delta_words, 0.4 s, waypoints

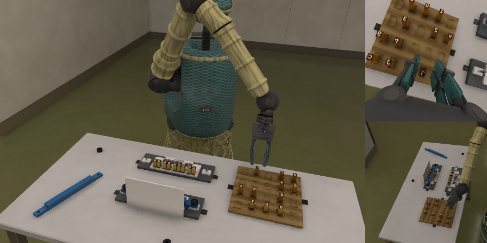R 313 735 1017, -11 91 -41, -97 0 25, 34. Base. Camera 1703, 1 49 87, 100 -2 0

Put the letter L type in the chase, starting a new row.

R right 1 down 3 tipaway 0 B500500500
